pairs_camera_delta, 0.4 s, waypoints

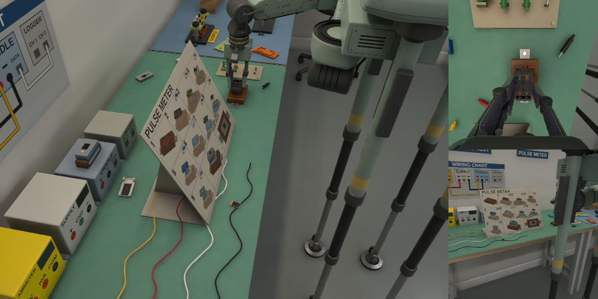R 44 -233 1325, -1 73 68, 98 14 -14, 33. Base. Camera 1550, 1 -73 -68

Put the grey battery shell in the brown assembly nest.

position x=+3 y=+15 z=+14 grip=-10 | base forward=+0 left=+0 turn_left=+0.0
